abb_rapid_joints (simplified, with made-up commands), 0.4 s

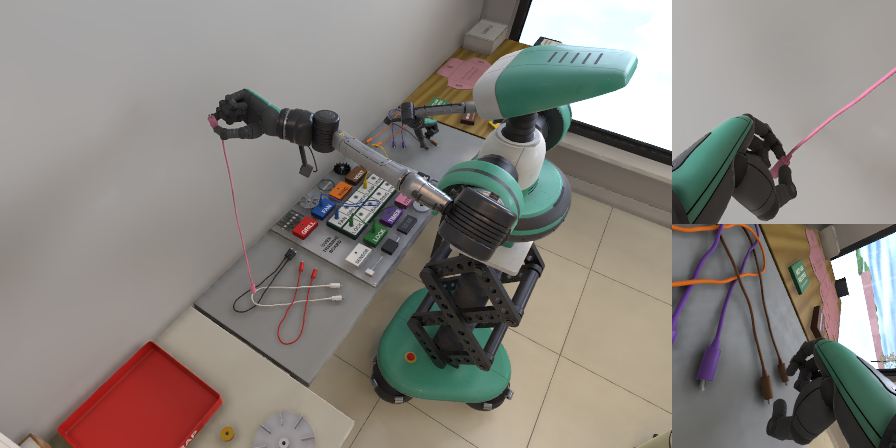R joints 41 56 -55 91 34 -114 99, 390 -430 849, -43 -6 -90, 14 -99 0, 19, tips 17 23 107, 17 71 108, 7 44 74, -10 40 66, -22 39 59. L joints 27 132 -11 115 34 -34 3, 490 515 1446, 50 86 10, -86 50 1, 2, tips 17 -35 106, 18 -57 107, 6 -45 63, -10 -43 56, -22 -42 51. Torso joints 317. Base. Camera -98 951 1942, 37 -55 -75, -83 -56 0
T_ROB_R: MoveAbsJ [41.3,55.7,-55.5,90.8,34.4,-113.8,98.6], v10, fine, tool0;
T_ROB_R: g_MoveTo 19.2;
T_ROB_R: Set_thumb [16.8,23.2,106.6];
T_ROB_R: Set_index [16.7,71.2,107.6];
T_ROB_R: Set_middle [6.5,43.7,73.9];
T_ROB_R: Set_ring [-10.0,40.4,66.1];
T_ROB_R: Set_little [-21.6,39.1,59.2];
T_ROB_L: MoveAbsJ [27.2,132.0,-10.8,114.5,33.7,-34.0,3.3], v10, fine, tool0;
T_ROB_L: g_MoveTo 1.6;
T_ROB_L: Set_thumb [17.3,-34.5,105.7];
T_ROB_L: Set_index [18.5,-57.5,107.3];
T_ROB_L: Set_middle [6.3,-44.8,62.8];
T_ROB_L: Set_ring [-9.9,-43.3,55.8];
T_ROB_L: Set_little [-21.8,-41.5,50.8];
Set_torso [316.7];
Set_base [0.0,0.0,0.0];

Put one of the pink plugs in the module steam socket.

T_ROB_R: MoveAbsJ [41.3,55.6,-55.5,90.7,34.4,-113.7,98.6], v10, fine, tool0;
T_ROB_R: g_MoveTo 19.0;
T_ROB_R: Set_thumb [16.3,23.0,107.1];
T_ROB_R: Set_index [16.5,71.2,107.6];
T_ROB_R: Set_middle [6.5,43.6,73.2];
T_ROB_R: Set_ring [-9.9,40.5,66.1];
T_ROB_R: Set_little [-21.3,39.1,59.2];
T_ROB_L: MoveAbsJ [32.8,131.6,-6.3,126.1,39.6,-45.3,0.5], v200, fine, tool0;
T_ROB_L: g_MoveTo 0.0;
T_ROB_L: Set_thumb [18.7,-44.4,99.7];
T_ROB_L: Set_index [20.1,-48.1,102.1];
T_ROB_L: Set_middle [6.3,-44.8,62.7];
T_ROB_L: Set_ring [-10.1,-43.5,55.7];
T_ROB_L: Set_little [-21.1,-40.7,51.4];
Set_base [0.1,0.1,0.0];
